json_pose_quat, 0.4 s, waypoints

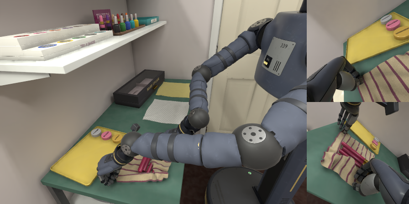R 516 131 476, 1 0 -100, 98 -22 1, 9, tips 15 35 124, 21 59 125, 4 58 125, -13 57 122, -28 60 109. L 727 233 479, 0 -5 -100, -100 8 0, 0, tips 17 -40 125, 17 -51 125, 4 -47 126, -13 -47 122, -28 -49 109. Base. Camera 524 623 1021, 8 -86 -50, -100 -6 -6
{"right": {"position": [0.516, 0.131, 0.476], "rotation": [0.004, 0.780, 0.625, 0.005], "gripper": 0.009, "thumb": [0.015, 0.035, 0.124], "index": [0.021, 0.059, 0.125], "middle": [0.004, 0.058, 0.125], "ring": [-0.013, 0.057, 0.122], "little": [-0.028, 0.060, 0.109]}, "left": {"position": [0.727, 0.233, 0.479], "rotation": [0.019, 0.678, -0.735, 0.019], "gripper": 0.000, "thumb": [0.017, -0.040, 0.125], "index": [0.017, -0.051, 0.125], "middle": [0.004, -0.047, 0.126], "ring": [-0.013, -0.047, 0.122], "little": [-0.028, -0.049, 0.109]}, "base": [0.000, 0.000, 0.000]}

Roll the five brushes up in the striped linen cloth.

{"right": {"position": [0.512, 0.132, 0.475], "rotation": [0.003, 0.780, 0.625, 0.004], "gripper": 0.000, "thumb": [0.015, 0.041, 0.124], "index": [0.021, 0.052, 0.125], "middle": [0.004, 0.050, 0.125], "ring": [-0.013, 0.048, 0.122], "little": [-0.028, 0.052, 0.109]}, "left": {"thumb": [0.018, -0.065, 0.114], "index": [0.019, -0.036, 0.120], "middle": [0.004, -0.040, 0.122], "ring": [-0.013, -0.048, 0.122], "little": [-0.028, -0.050, 0.109]}}
